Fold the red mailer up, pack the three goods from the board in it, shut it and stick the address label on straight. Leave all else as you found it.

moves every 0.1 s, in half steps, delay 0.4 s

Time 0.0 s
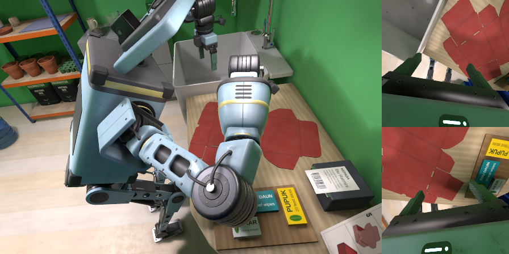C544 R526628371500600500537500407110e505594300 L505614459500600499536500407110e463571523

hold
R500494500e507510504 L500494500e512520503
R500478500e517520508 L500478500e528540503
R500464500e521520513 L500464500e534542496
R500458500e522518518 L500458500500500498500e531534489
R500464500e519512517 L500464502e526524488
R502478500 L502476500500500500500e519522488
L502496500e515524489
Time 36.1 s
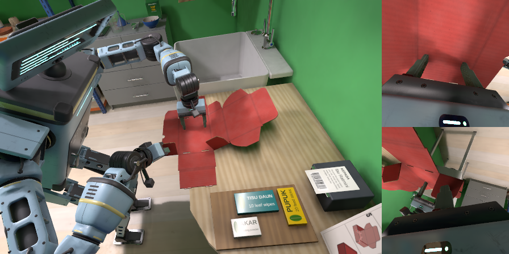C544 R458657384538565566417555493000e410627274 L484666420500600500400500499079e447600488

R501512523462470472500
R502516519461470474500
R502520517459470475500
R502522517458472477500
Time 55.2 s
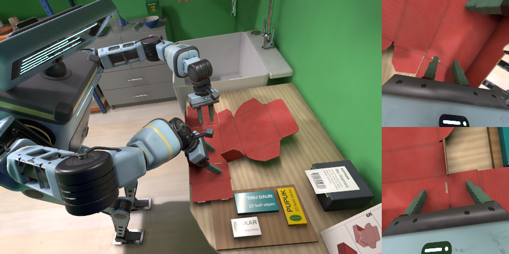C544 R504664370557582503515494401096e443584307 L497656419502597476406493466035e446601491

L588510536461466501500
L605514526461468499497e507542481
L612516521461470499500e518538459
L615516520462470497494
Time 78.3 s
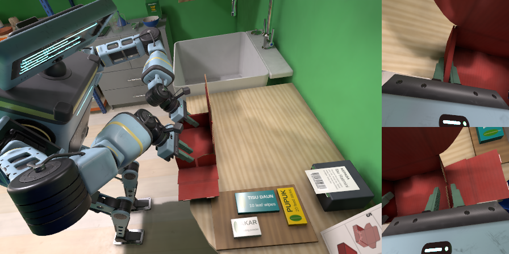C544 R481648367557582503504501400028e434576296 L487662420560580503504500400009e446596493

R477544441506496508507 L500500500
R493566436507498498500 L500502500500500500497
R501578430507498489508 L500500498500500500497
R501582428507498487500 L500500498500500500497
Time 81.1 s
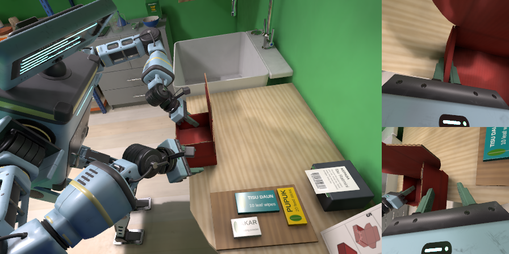C544 R489638354551572547531535412056e410589271 L488662420560580503504500400009e445597493

R490540539
R483544527498502501500
R481542518494504501500
R491540512485510501500e530502528
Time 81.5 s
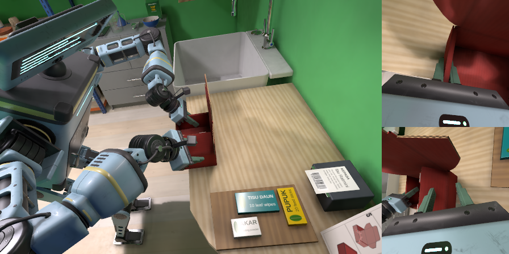C544 R490641365551572547531536412050e418587276 L488662420560580503504501400009e446597493

R502532507480514499497
R508516502
hold
R500504498
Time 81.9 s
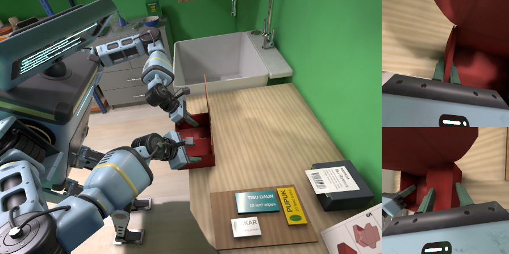C544 R487650371552573544529534410050e423591280 L487662420560580502503501400009e445596493

L500500498
L500500498498500500500
hold
hold
R515506499494504501497 L513500499
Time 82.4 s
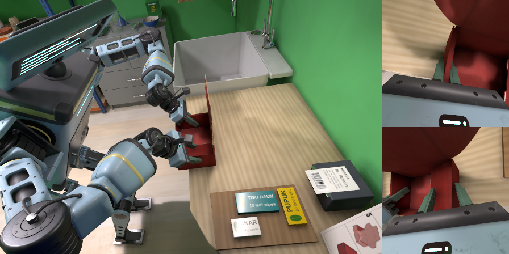C544 R487652371554576536524526407048e428590284 L487662420560580503504501400009e446597493

R529512499488508499500 L523502499
R537514501484510498500 L529502501
R537516501484512498500 L531502501e501500496
R537516499484514498500 L531504501e500498498
R536518496482516498503 L527504500
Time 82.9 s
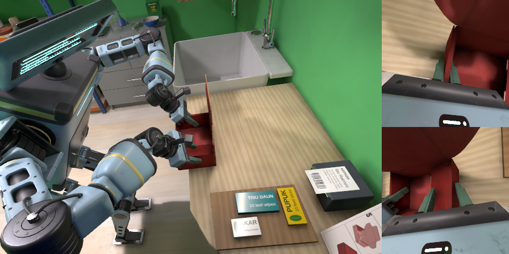C544 R488653371555577534523525406047e429590285 L488662420560580503504501400009e446597493

R525520492472520497500 L516504502
R512520486466526498505 L508504502
R503516486466526498500e534482570
R501514488469522499475e528486562
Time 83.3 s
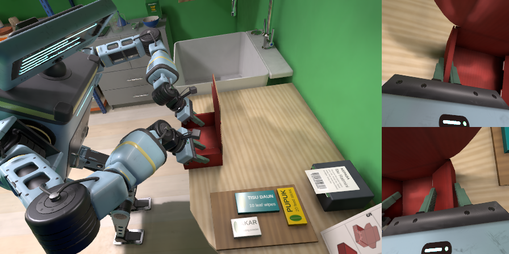C544 R496655371558579520515514402045e436589293 L494662420559581503504501400009e446596492

R500508490482512500500
R500506490494504501460
R500506492500502500490
R502510492498502501490
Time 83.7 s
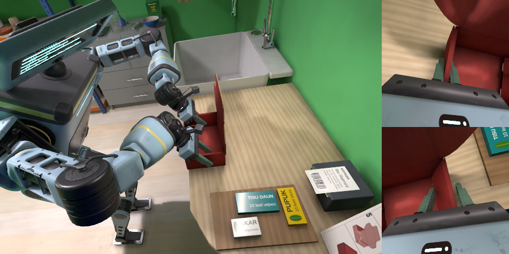C544 R499659369561579492498491400050e443587306 L496662420559581503504501400009e446596491

R502508499495502503490
R502504500495502503490
R501504502496502501490
R501504504498502501490
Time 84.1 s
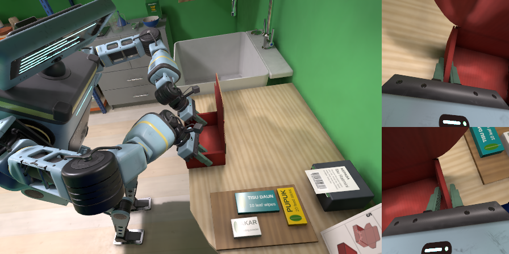C544 R498659367561578485493486401028e444586308 L496662421559580503504501400009e446596492

R501504502498504501490
hold
R502508500494506501497
R502516500
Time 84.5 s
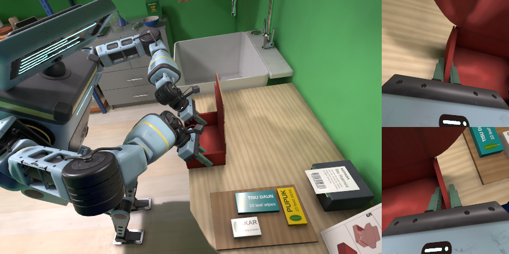C544 R499660366561578484494485401019e444586308 L496662421559580503504501400009e446596492

R501524502
R503532503494506501508
R503540503
R501544502498504500508
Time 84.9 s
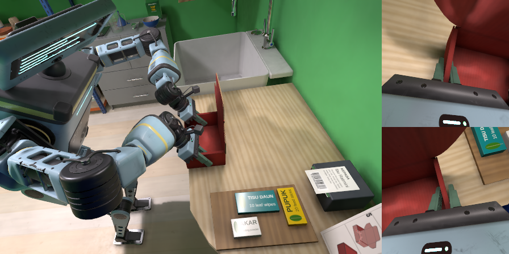C544 R499660366560578486495486401018e444587307 L496662421559580503504501400009e446596492

R501544504
R501540504497502497508
hold
hold
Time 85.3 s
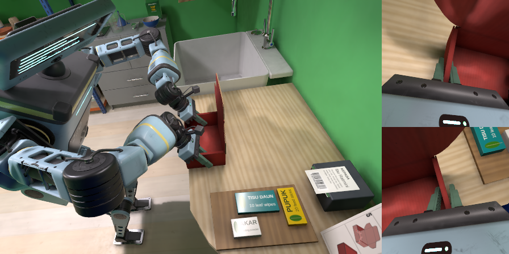C544 R499661366560578484494485401022e444588308 L496662421559580503504501400009e446596492

hold
R504524507508494494492 L501502496499500498527
R503514511516488494500e490508473
R503504511520484493500e483504467
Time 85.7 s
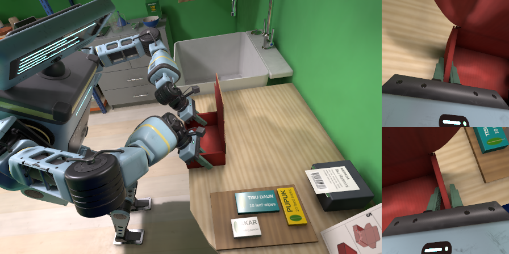C544 R498663366558580484494484401023e445588308 L496662421559580503504501400009e446596492

R505494512520480493500 L499498496
R504496507512486493493 L495480497498500500500
R503498503504494493494 L488462499500500502500
R502500500501498496496 L489466502
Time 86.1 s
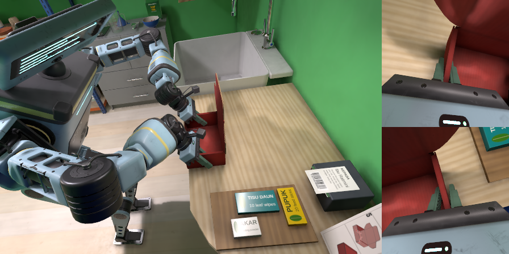C544 R498663367557582492498492400019e443588305 L496662421560580503504501400009e446596492

hold
hold
R500500500500500500497
R500500500500500500497 L500500500
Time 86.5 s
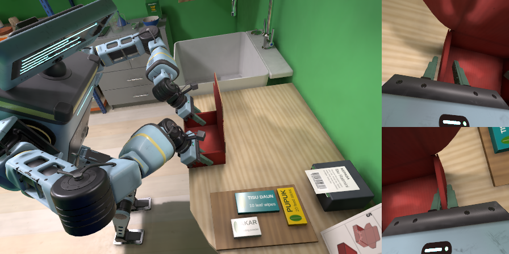C544 R499662368560580503505500400010e441589300 L495656420559581502504500400036e445594493

R502500500500500498497
R502500500500500498497
R500500500500500500497
R500500500500500500497 L500500500
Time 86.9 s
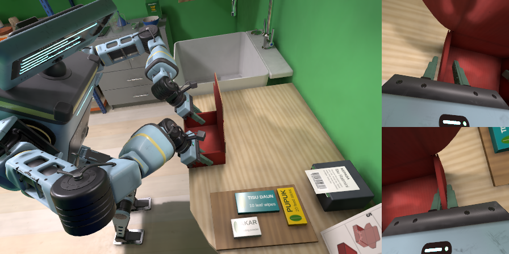C544 R499662368559581503505500400009e441589300 L494656420559581502504500400036e445594493

R504500499500500498497 L488462499499500504500
R507500498500502498497 L473410500499500506506
R505502497500502498500 L471410509492504506500e479450534
L480454524483512504515e472486563
R502502500500500498497 L483482543470520503500e454518602
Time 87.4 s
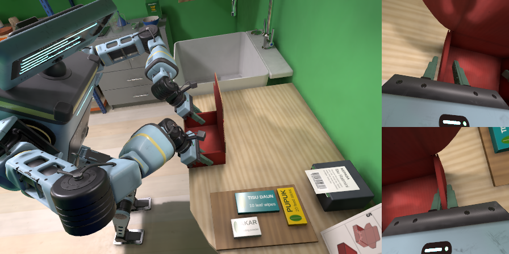C544 R499662368559581503505500400009e441589300 L494656420559581502504500400036e445593493

R503502503501500496497 L482484555462524503511e434528626
R498504500500500500497 L475484562458528502500e415536628
L475476560456530502505
R500502500 L479482552463526501500
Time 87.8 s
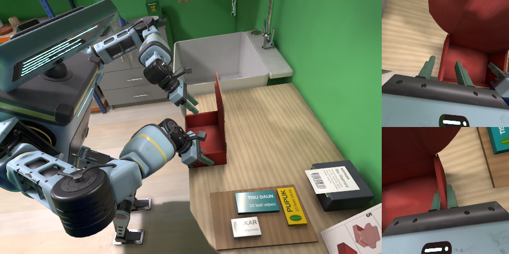C544 R499662368559581502504500400009e441589300 L489641422555583495500494400054e441587501

L486484542471518501500
L492490525484510500500
L498496510494504501500
L500500500
